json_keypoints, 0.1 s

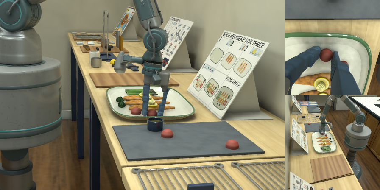R 438 -210 20, -7 3 -100, -92 38 8, 34. Base. Camera 9 -1530 430, 29 93 -25, 96 -29 3
{"arm": {"points": [446.8, -214.2, 139.2, 462.5, -220.3, 17.4, 413.1, -199.9, 21.8]}, "base": [0.0, 0.0, 0.000]}

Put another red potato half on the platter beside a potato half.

{"arm": {"points": [446.8, -214.7, 139.8, 467.1, -222.8, 17.6, 408.5, -198.5, 22.9]}, "base": [0.0, 0.1, 0.000]}
